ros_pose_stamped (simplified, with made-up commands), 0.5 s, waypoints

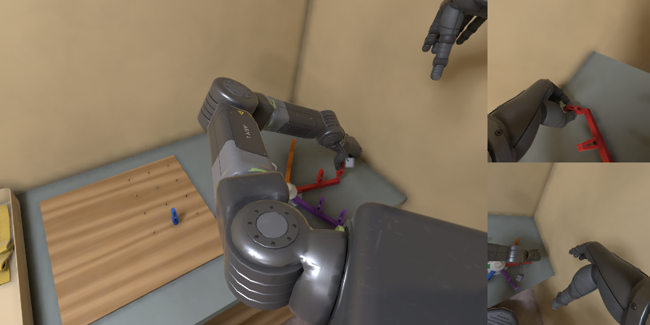R 435 45 505, -1 0 -100, 100 0 -1, 96, tips 15 -12 123, 21 106 124, 4 106 125, -13 107 122, -28 104 102. L 580 117 78, 17 8 -98, -63 77 -5, 0, tips 16 -37 125, 16 -60 125, 7 -45 62, -10 -43 56, -22 -42 51. Base. Camera -176 200 741, 69 21 -69, 33 -94 4
right_pose: {position: {x: 0.4351, y: 0.0448, z: 0.5054}, orientation: {x: -0.707, y: -0.707, z: 0.004, w: 0.001}}
right_gripper: {position: 0.0960}
right_thumb: {thumb_x: 0.0149, thumb_y: -0.0120, thumb_z: 0.1231}
right_index: {index_x: 0.0211, index_y: 0.1056, index_z: 0.1242}
right_middle: {middle_x: 0.0039, middle_y: 0.1063, middle_z: 0.1253}
right_ring: {ring_x: -0.0125, ring_y: 0.1067, ring_z: 0.1216}
right_little: {little_x: -0.0282, little_y: 0.1044, little_z: 0.1022}
left_pose: {position: {x: 0.5798, y: 0.1167, z: 0.0783}, orientation: {x: -0.338, y: 0.936, z: 0.008, w: 0.096}}
left_gripper: {position: 0.0003}
left_thumb: {thumb_x: 0.0159, thumb_y: -0.0371, thumb_z: 0.1246}
left_index: {index_x: 0.0159, index_y: -0.0600, index_z: 0.1249}
left_middle: {middle_x: 0.0069, middle_y: -0.0448, middle_z: 0.0623}
left_ring: {ring_x: -0.0099, ring_y: -0.0429, ring_z: 0.0557}
left_little: {little_x: -0.0219, little_y: -0.0418, little_z: 0.0511}
base: {forward: 0.0000, left: 0.0000, turn_left: 0.000}

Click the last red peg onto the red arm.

right_pose: {position: {x: 0.4356, y: 0.0448, z: 0.5052}, orientation: {x: -0.707, y: -0.707, z: 0.001, w: 0.001}}
left_pose: {position: {x: 0.5784, y: 0.1181, z: 0.0614}, orientation: {x: -0.341, y: 0.935, z: 0.009, w: 0.097}}
left_gripper: {position: 0.0000}
left_thumb: {thumb_x: 0.0172, thumb_y: -0.0482, thumb_z: 0.1212}
left_index: {index_x: 0.0175, index_y: -0.0497, index_z: 0.1214}
left_middle: {middle_x: 0.0068, middle_y: -0.0448, middle_z: 0.0622}
left_ring: {ring_x: -0.0101, ring_y: -0.0426, ring_z: 0.0556}
left_little: {little_x: -0.0215, little_y: -0.0418, little_z: 0.0513}
base: {forward: 0.0000, left: -0.0001, turn_left: 0.000}
